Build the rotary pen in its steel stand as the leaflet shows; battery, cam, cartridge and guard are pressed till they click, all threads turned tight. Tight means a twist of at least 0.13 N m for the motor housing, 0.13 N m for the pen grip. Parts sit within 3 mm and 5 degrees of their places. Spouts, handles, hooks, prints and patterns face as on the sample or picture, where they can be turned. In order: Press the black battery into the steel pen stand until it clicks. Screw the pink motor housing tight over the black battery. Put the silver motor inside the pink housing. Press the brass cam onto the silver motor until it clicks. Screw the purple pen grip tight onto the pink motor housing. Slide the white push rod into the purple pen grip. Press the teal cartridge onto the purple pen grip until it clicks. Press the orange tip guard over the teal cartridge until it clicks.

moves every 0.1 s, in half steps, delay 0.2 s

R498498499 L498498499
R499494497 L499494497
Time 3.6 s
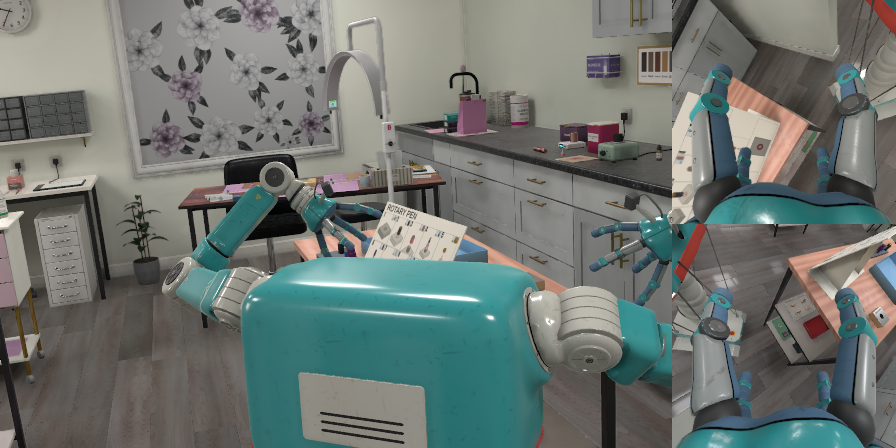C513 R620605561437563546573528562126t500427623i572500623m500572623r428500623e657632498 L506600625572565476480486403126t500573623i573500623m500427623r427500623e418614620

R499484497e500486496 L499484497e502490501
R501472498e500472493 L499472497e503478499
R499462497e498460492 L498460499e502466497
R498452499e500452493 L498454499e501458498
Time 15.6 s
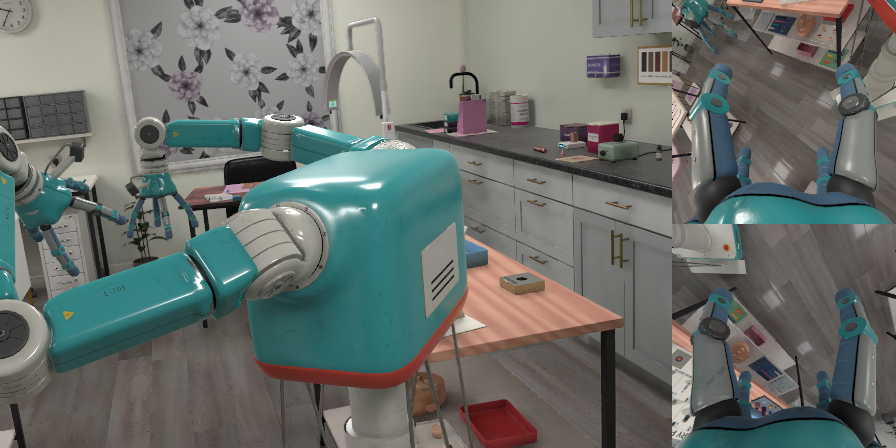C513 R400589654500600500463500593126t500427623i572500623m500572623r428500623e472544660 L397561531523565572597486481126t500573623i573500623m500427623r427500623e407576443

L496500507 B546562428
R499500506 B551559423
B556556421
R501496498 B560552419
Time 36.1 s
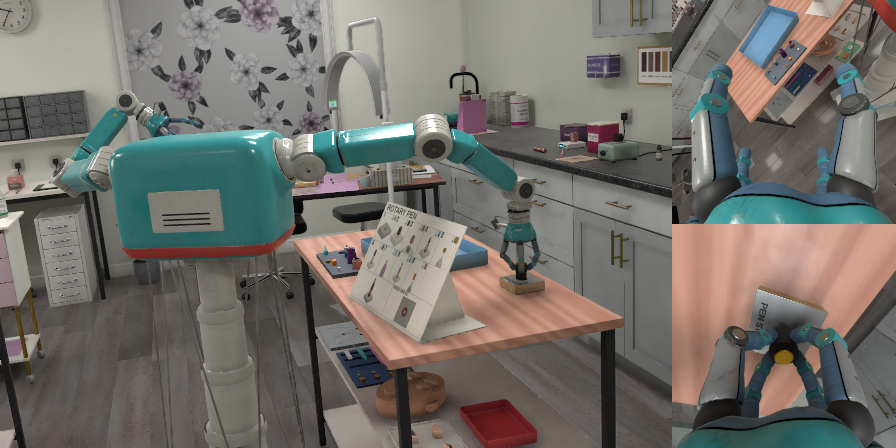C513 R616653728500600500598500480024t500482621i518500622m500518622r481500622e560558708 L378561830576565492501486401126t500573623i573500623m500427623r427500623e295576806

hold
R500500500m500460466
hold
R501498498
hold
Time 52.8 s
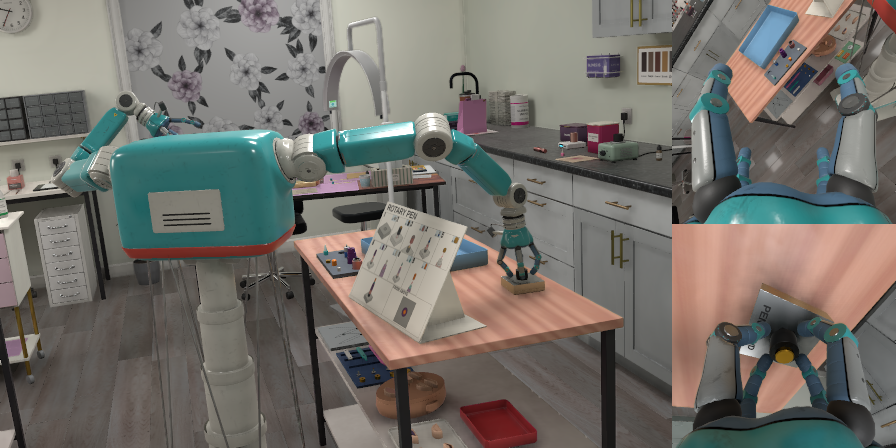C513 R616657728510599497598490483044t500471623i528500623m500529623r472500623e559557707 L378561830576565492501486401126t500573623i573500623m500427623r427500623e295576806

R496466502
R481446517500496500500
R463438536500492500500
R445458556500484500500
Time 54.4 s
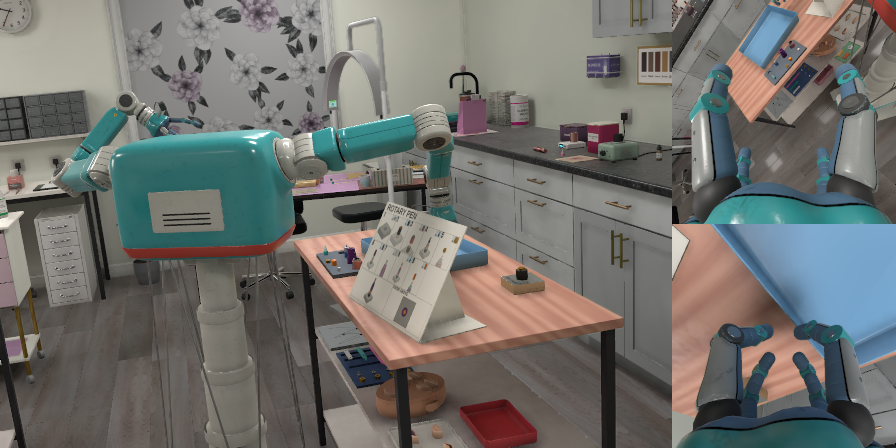C513 R568647776506600500588494546039t500474623i525500623m500526623r474500623e560554715 L378561830576565492501486401126t500573623i573500623m500427623r427500623e295576806

R408500556498468503500
R405502549499468502500
R404502544499468502500
R400500535498468503500
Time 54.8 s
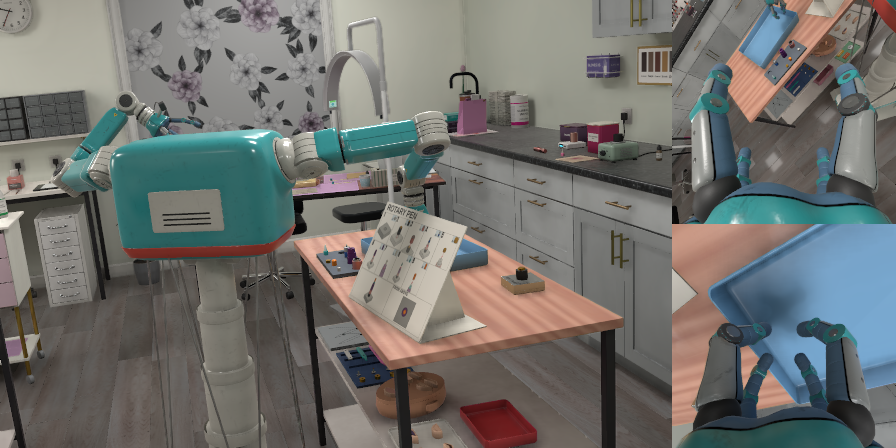C513 R551648787504600500577497564041t500473623i528500623m500527623r472500623e560557723 L378561830576565492501486401126t500573623i573500623m500427623r427500623e295576806

R396500528500468504500
R395500523501468503500
R396502517499470502500
R397504515499468502500
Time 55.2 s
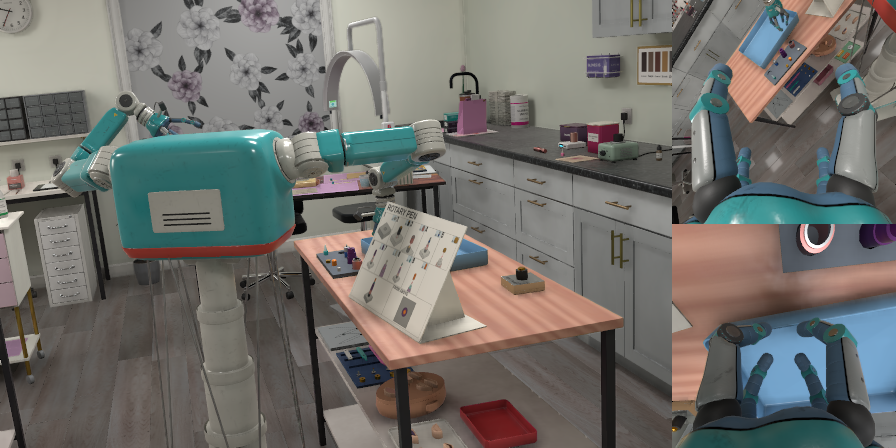C513 R527648795502600501557498582041t500473623i528500623m500527623r472500623e558564737 L378561830576565492501486401126t500573623i573500623m500427623r427500623e295576806

R406510515499470502500e477524561
R434518511501476503500
R465520505501484503500
R487514499499492502500
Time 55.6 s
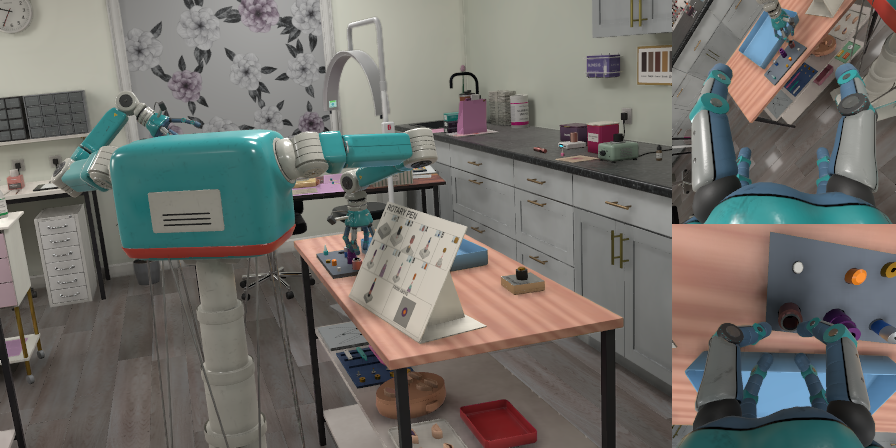C513 R508651799501600501539499592041t500473623i528500623m500527623r472500623e553570749 L378561830576565492501486401126t500573623i573500623m500427623r427500623e295576806

hold
hold
hold
hold
hold
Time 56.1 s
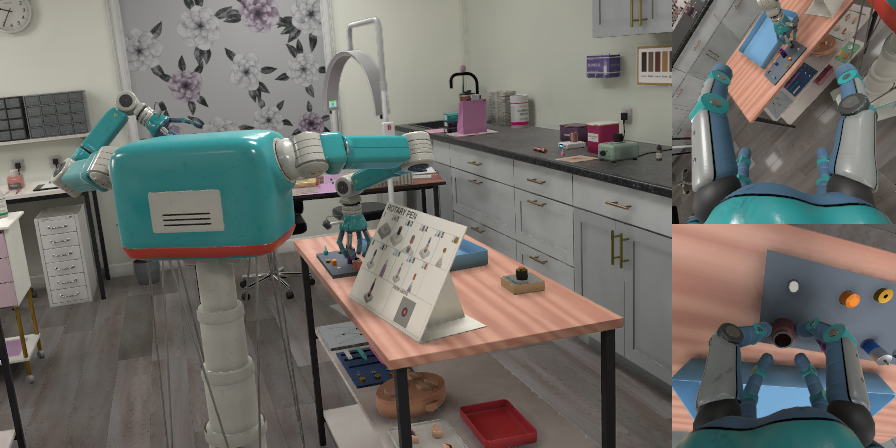C513 R506653799500600500535500593041t500473623i528500623m500527623r472500623e552571750 L378561830576565492501486401126t500573623i573500623m500427623r427500623e295576806

hold
R503504499
R504512498
R504524498
R503532499t500505500i496500500m500496500r504500500
R500528500i495500500m500495500r505500500
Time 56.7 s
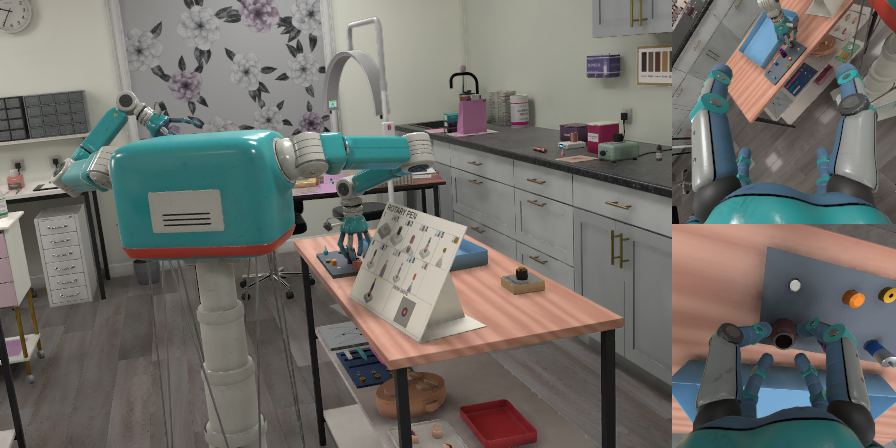C513 R507655799500600500535500594041t500473623i528500623m500527623r472500623e552572750 L378561830576565492501486401126t500573623i573500623m500427623r427500623e295576806

R500518500t500506500i495500500m500495500r505500500
Rt500506500i495500500m500495500r505500500
Rt500504500i495500500m500495500r505500500
Rt500504498i495500498m500495498r505500498
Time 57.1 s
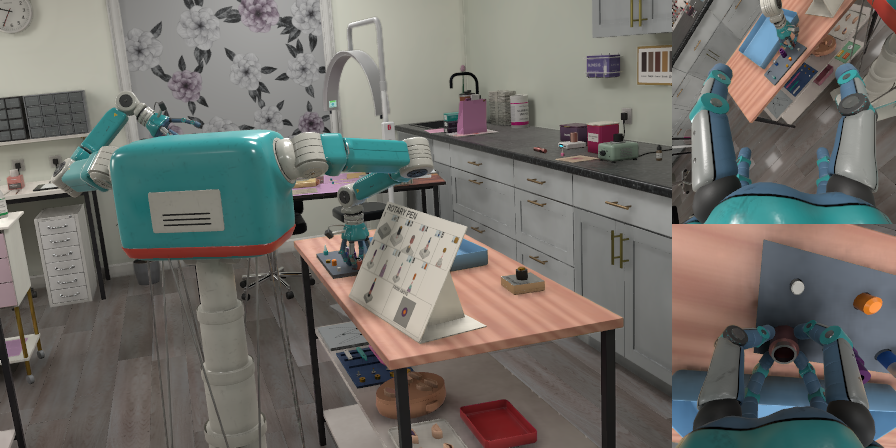C513 R507661799500600500536500593031t500478623i523500623m500523623r477500623e551576750 L378561830576565492501486401126t500573623i573500623m500427623r427500623e295576806

Rt500512494i483500492m500483492r516500492
Rt500519489i474500485m500474484r525500485
Rt500515492i479500489m500478488r520500489
Rt500516491i478500487m500477487r521500488
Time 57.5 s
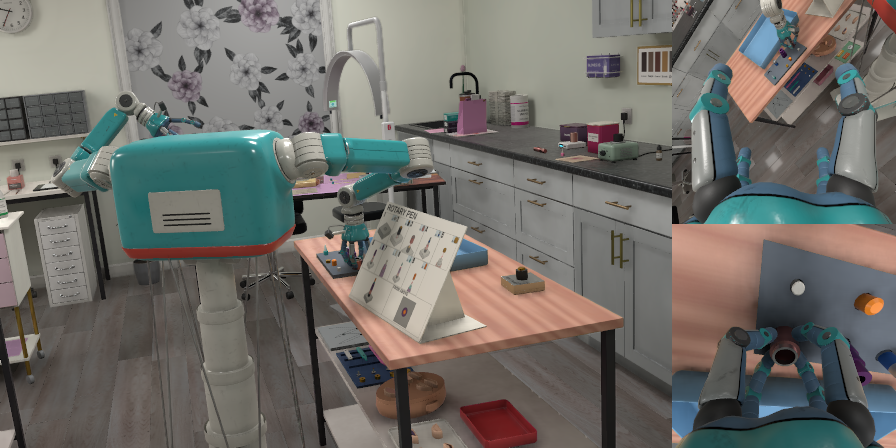C513 R507661799500600500536500593025t500481623i520500622m500520622r481500622e551576750 L378561830576565492501486401126t500573623i573500623m500427623r427500623e295576806

R501482498t500517490i476500486m500476486r522500487
R504464498m500475485r523500486
R519442495500504500500t500518490i475500485m500474485r524500486
R540428491500508500500i474500485m500473484
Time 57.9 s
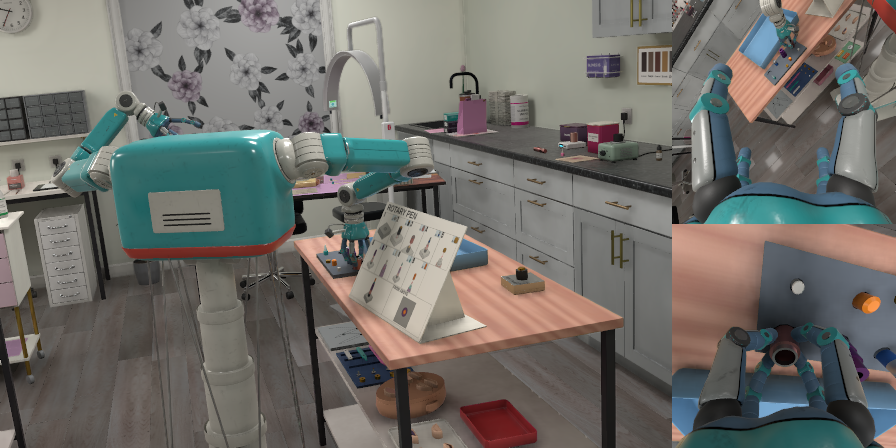C513 R507658799500600500536500593025t500482622i520500622m500520622r482500622e552574750 L378561830576565492501486401126t500573623i573500623m500427623r427500623e295576806

R568442486500514500500t500520488i472500482m500471481r527500483
R592468481500522500500t500522486i469500479m500468478r530500480
R606486480500526500500t500525484i466500475m500465475r533500477
R606492480500528500500t500526483i465500473m500464473r534500475
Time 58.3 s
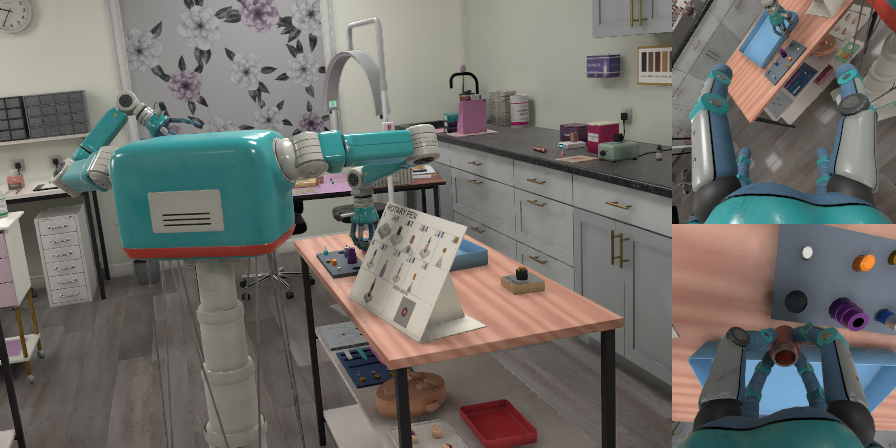C513 R521647796500600500545500589024t500482622i519500622m500519622r482500621e557564739 L378561830576565492501486401126t500573623i573500623m500427623r427500623e295576806

R604494474501528498500
R601494468501528498500t500524485i467500477m500466476r531500478
R597494459500528500500t500518490i474500485m500473484r524500486
R596494453500528500500
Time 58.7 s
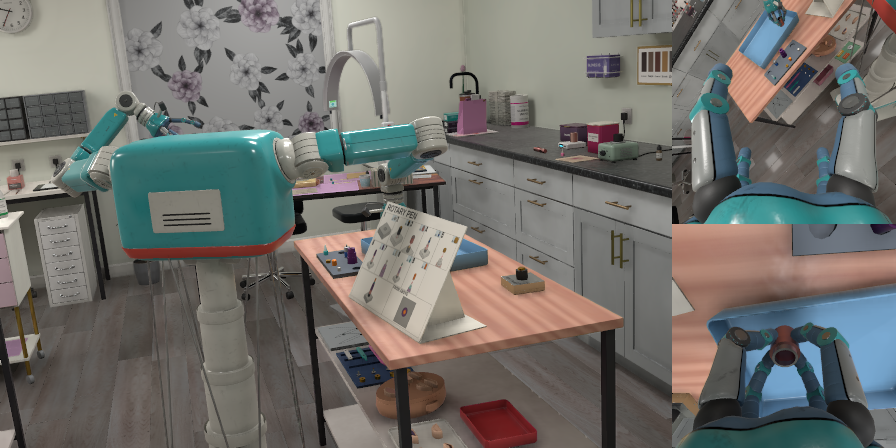C513 R543646791500600500563500578024t500482622i519500622m500519622r482500621e559559727 L378561830576565492501486401126t500573623i573500623m500427623r427500623e295576806

R593494445500528500500
R589494440500528500500i474500484m500473483
R585494436501528498500
R584494433501528498500
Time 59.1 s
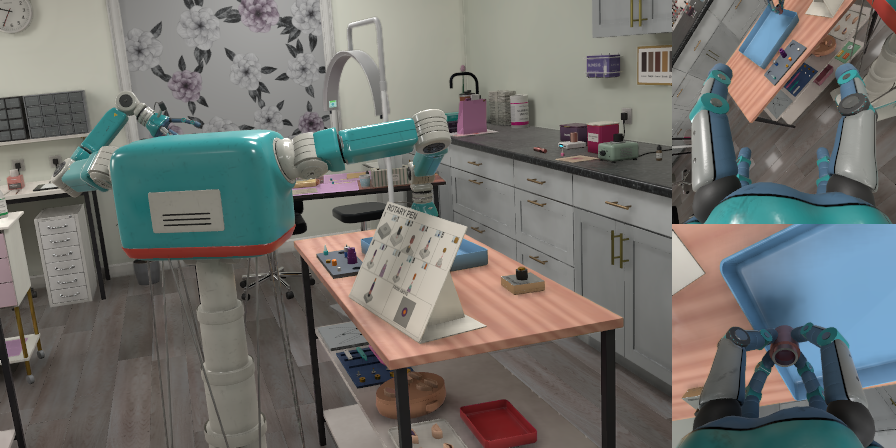C513 R563645779500600500578500563024t500482622i519500622m500519622r482500622e560554717 L378561830576565492501486401126t500573623i573500623m500427623r427500623e295576806

R582494429500528500500
R578494427500528500500
R578494425500528500500
R576494424500528500500
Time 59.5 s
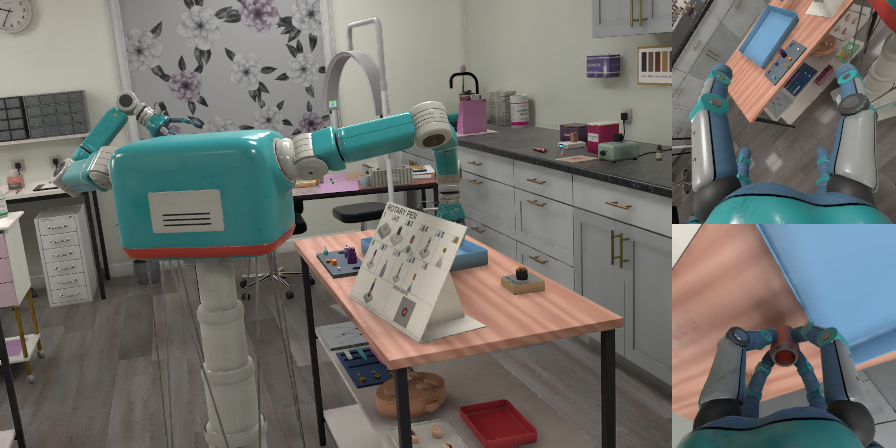C513 R581644765500600500589500546024t500482622i519500622m500519622r482500622e558549709 L378561830576565492501486401126t500573623i573500623m500427623r427500623e295576806

R574494423498528499500
R572494422498528499500
R572494422500528500500
R574494423500528500500
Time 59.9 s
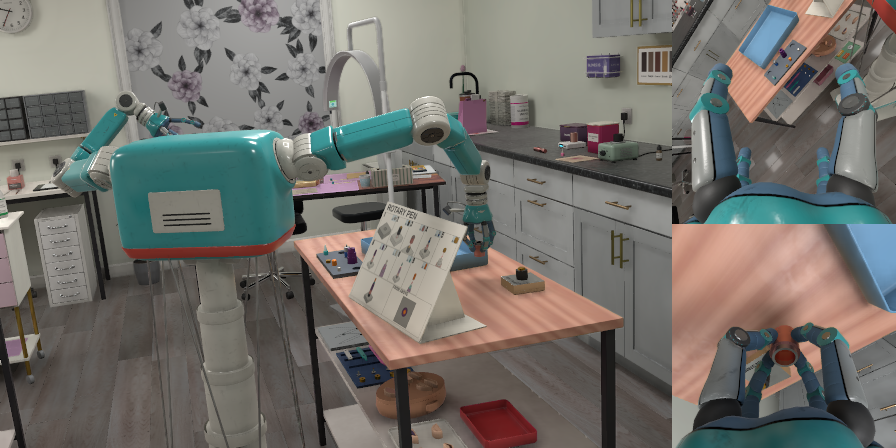C513 R597644748500600500597500526024t500482622i519500622m500519622r482500622e557547704 L378561830576565492501486401126t500573623i573500623m500427623r427500623e295576806

R573496424500526500500
R566500429501526498500
R549504447501520498500
R530506467498514499500
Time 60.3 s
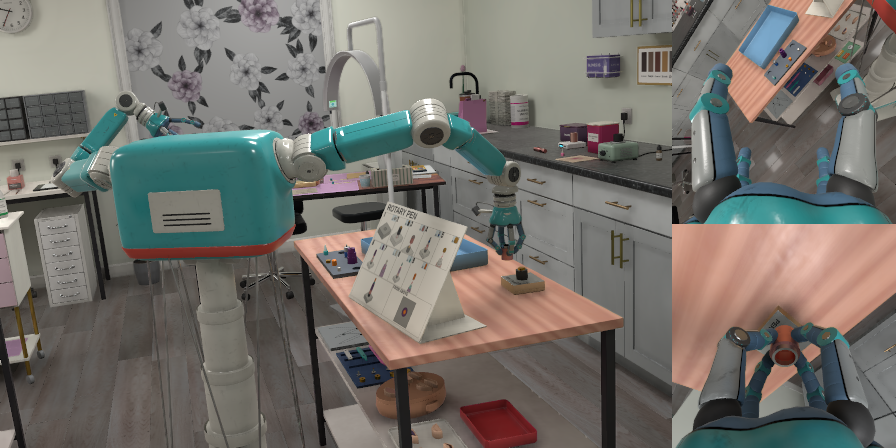C513 R612643732500600500600500506024t500482622i519500622m500519622r482500622e558550704 L378561830576565492501486401126t500573623i573500623m500427623r427500623e295576806

R513504485
hold
hold
hold
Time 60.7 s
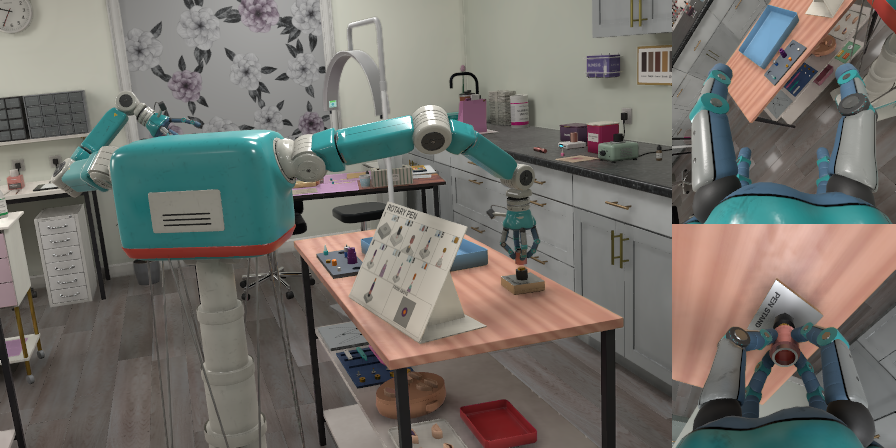C513 R616645728500600500600500500024t500482622i519500622m500519622r482500622e559552705 L378561830576565492501486401126t500573623i573500623m500427623r427500623e295576806

hold
R501502498
R502506497
R502508497
R501510498
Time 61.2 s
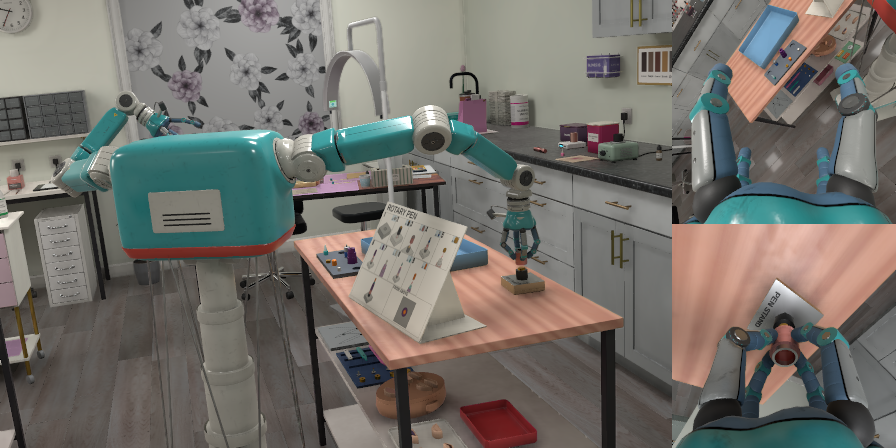C513 R616645728501600500600499500024t500482622i519500622m500519622r482500622e559553705 L378561830576565492501486401126t500573623i573500623m500427623r427500623e295576806

R498510499
R498508499e501502510
R498508499
R500510500t500520488i472500482m500471481r526500484
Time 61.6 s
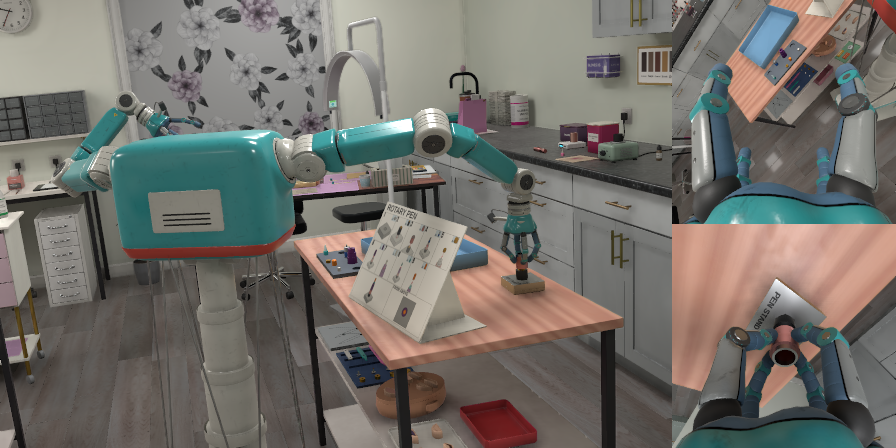C513 R616648727501600500600499500024t500482622i519500622m500519622r482500622e559554706 L378561830576565492501486401126t500573623i573500623m500427623r427500623e295576806

R500512500t500522486i469500479m500468478r529500481
Rt500525483i466500475m500465473r533500477
Rt500527482i464500472m500463470r535500474
Rt500527481i463500471m500462468r536500472
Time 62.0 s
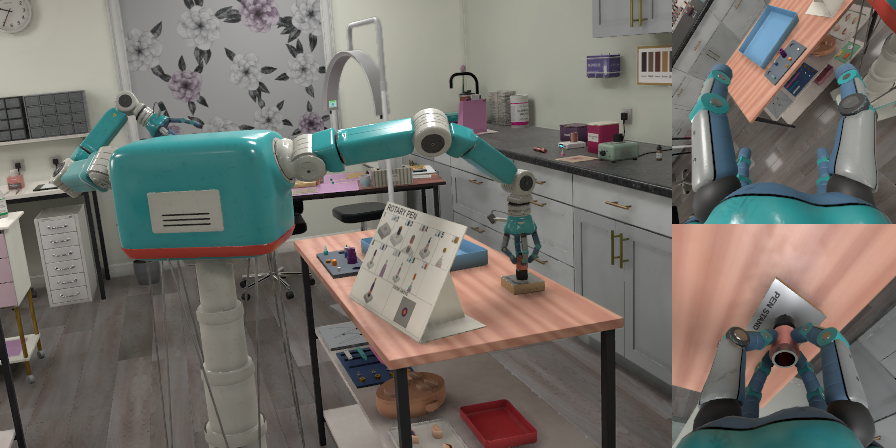C513 R617648727501600500600499500024t500482622i519500621m500519622r482500622e559555707 L378561830576565492501486401126t500573623i573500623m500427623r427500623e295576806

R497508501t500528480i463500470m500461467r537500471
R497506501
R498502499
R498498499
R498496499
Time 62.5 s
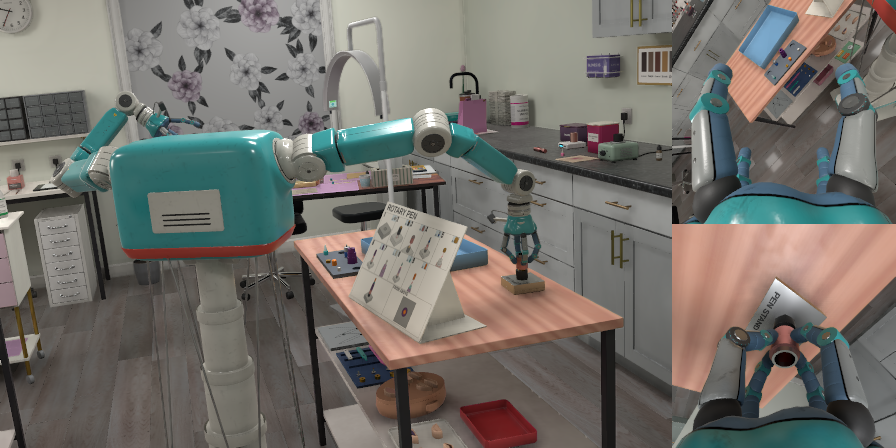C513 R616648727501600500600499500023t500483621i519500621m500519622r482500621e559554706 L378561830576565492501486401126t500573623i573500623m500427623r427500623e295576806

R499496502
R498496503t500523485i467500477m500466474r531500478
R499500502t500520489i472500483m500470480r527500484
R500504500t500520488i472500482r527500483
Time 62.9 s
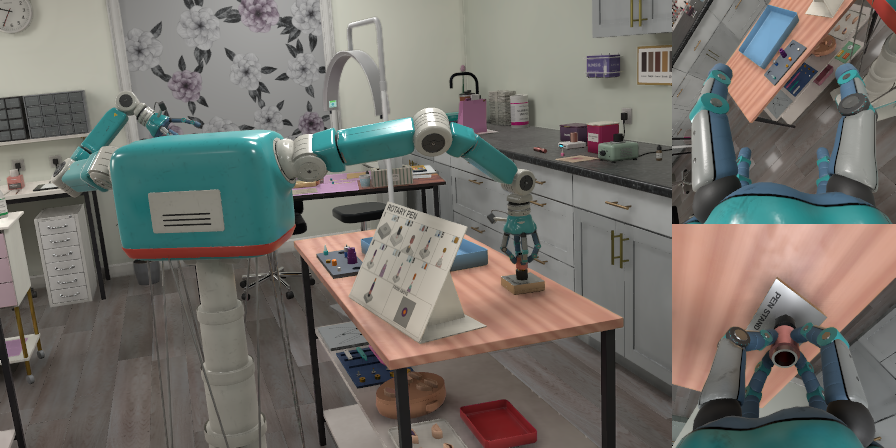C513 R616648727501600500600499500023t500482622i519500621m500519622r482500621e559554706 L378561830576565492501486401126t500573623i573500623m500427623r427500623e295576806

R498506499
R498506499
Rt500523486i468500478m500467476r530500480
Rt500525483i465500474m500464472r533500476
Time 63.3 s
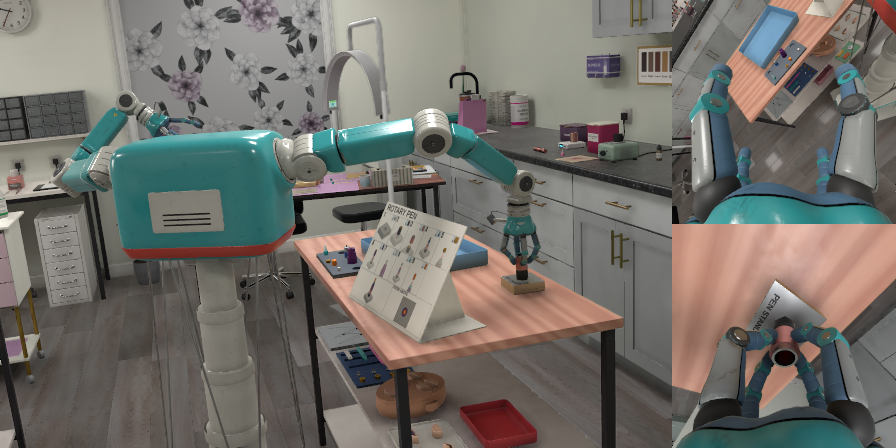C513 R616649728501600500600499500024t500482622i519500622m500519622r482500622e559555707 L378561830576565492501486401126t500573623i573500623m500427623r427500623e295576806

Rt500528480i463500470m500462468r536500472
Rt500527481i463500471m500462469r536500473
R500504500502508501500
R500504500502544501500t500527481i463500470m500462468r536500472
R498504499502584501500
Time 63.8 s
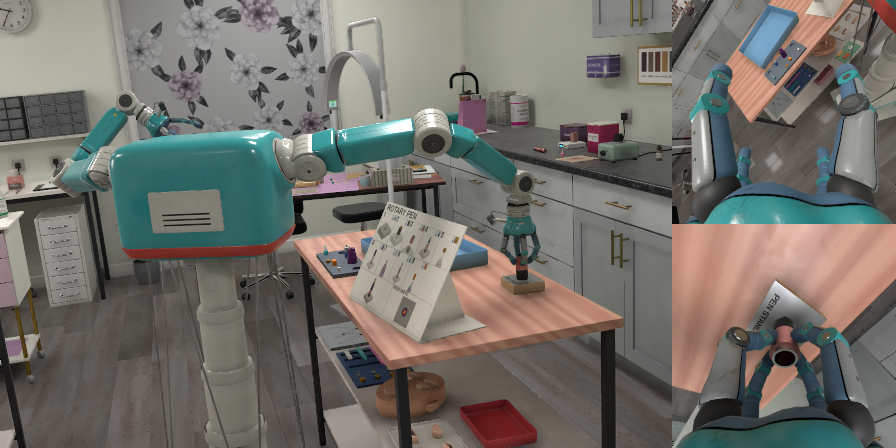C513 R616649728501600500600499499023t500482622i519500621m500519621r482500621e559555707 L378561830576565492501486401126t500573623i573500623m500427623r427500623e295576806

R498504499501604503500
R498504499501608503500
R498504499502610501500
R498504499502610501500
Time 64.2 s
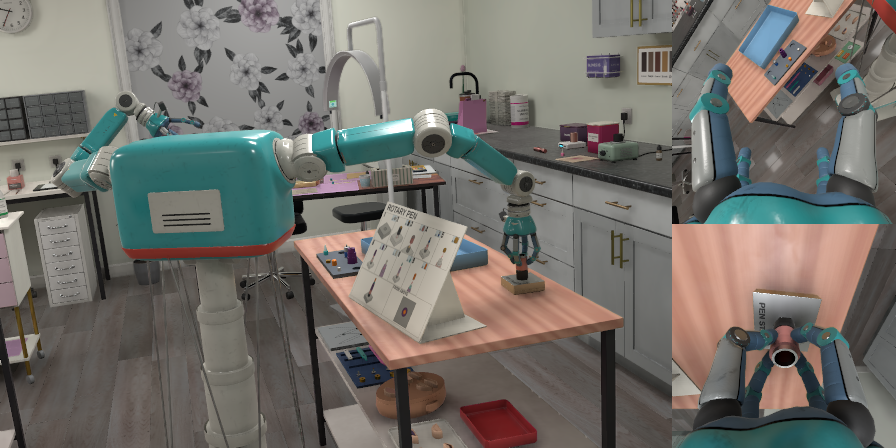C513 R616649728500600500576500435023t500482622i519500621m500519621r482500621e559555707 L378561830576565492501486401126t500573623i573500623m500427623r427500623e295576806

R498504499502608501500
R498504499502608501500
R499504497502608501500t500528480i462500469m500461467
R499504497501610503500
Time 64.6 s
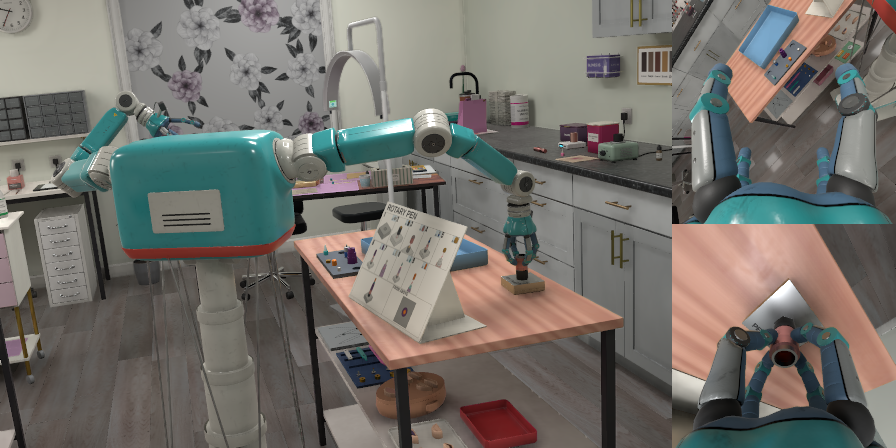C513 R616649728501600500507500400023t500482622i519500621m500519621r482500621e559555707 L378561830576565492501486401126t500573623i573500623m500427623r427500623e295576806

R498504499499610502500
R498504499500610500500
R497504498502608501500e503498511
R497504498502610501500
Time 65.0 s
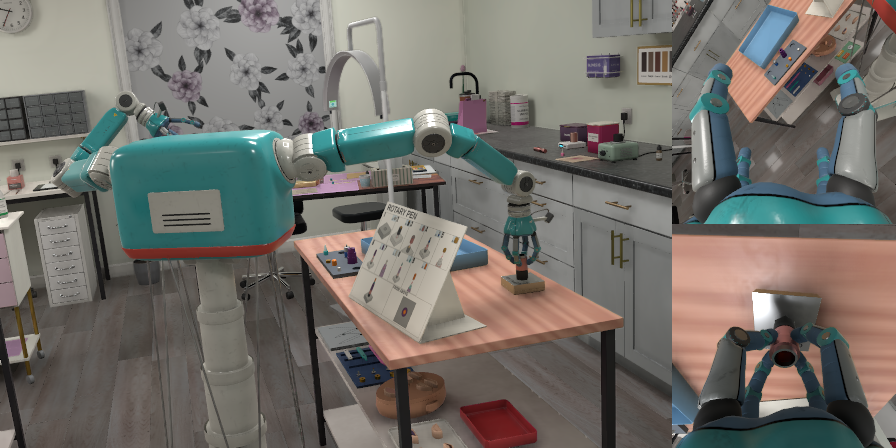C513 R616649728501600499434500425023t500482622i519500621m500519621r482500621e559555708 L378561830576565492501486401126t500573623i573500623m500427623r427500623e295576806

R497504498501610503500
R497504498501610503500
R497504498501608503500
R497504498501608503500
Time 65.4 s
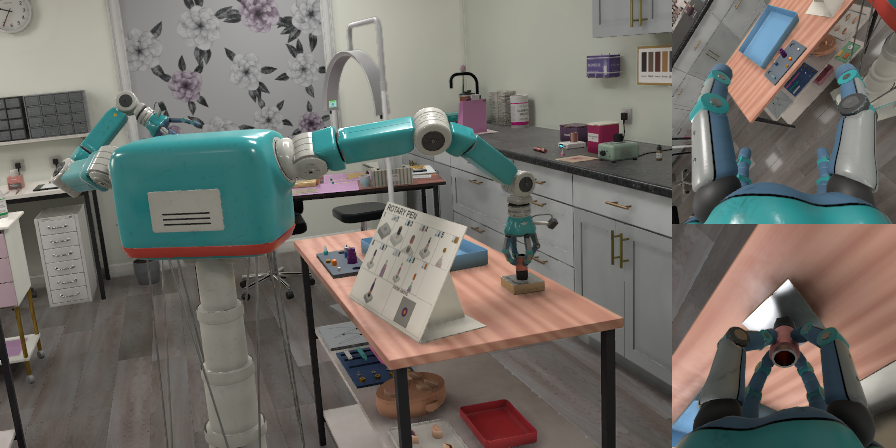C513 R617649728500600500400500495023t500482622i519500621m500519621r482500621e559554709 L378561830576565492501486401126t500573623i573500623m500427623r427500623e295576806

R497504498499610502500
R497504498499610502500
R496504500502610501500
R496504500502608501500
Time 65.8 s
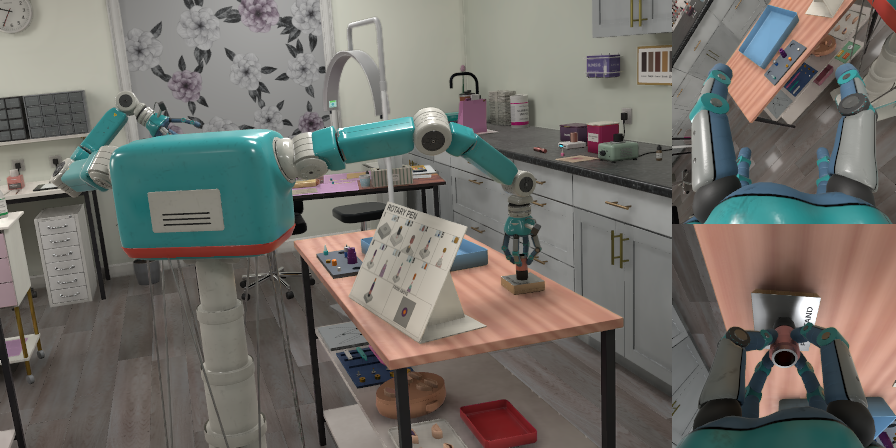C513 R617649728500600500427500568023t500482622i519500621m500519621r482500621e559554710 L378561830576565492501486401126t500573623i573500623m500427623r427500623e295576806

R496504500501608503500
R497504501501610503500
R497504501501610503500
R497504501502608501500e502500513
